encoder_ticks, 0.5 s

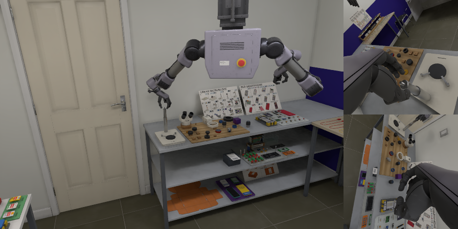R joints 11 44 126 66 -95 -60, 458 -353 1213, 34 -25 -91, 11 97 -22, 4, tips 15 33 108, 22 60 109, 5 44 74, -11 40 66, -27 38 59. L joints 26 42 55 70 -104 -113, 415 529 1022, 0 0 -100, 7 100 0, 37, tips 15 -21 124, 23 -73 125, 5 -73 125, -11 -40 65, -27 -38 59. Torso joints 762. Base. Camera -1480 -14 1639, 92 23 -33, 23 -97 -5
2171,2553,3477,2798,969,1362,4,15,33,108,22,60,109,5,44,74,-11,40,66,-27,38,59,2343,2520,2673,2850,864,766,37,15,-21,124,23,-73,125,5,-73,125,-11,-40,65,-27,-38,59,762,0,0,2048

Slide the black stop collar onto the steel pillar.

2171,2553,3477,2798,969,1362,4,15,32,109,22,61,109,5,44,74,-12,40,65,-27,38,59,2315,2559,2762,2912,839,833,36,15,-22,124,23,-73,125,5,-72,125,-11,-40,66,-27,-38,59,762,0,0,2048
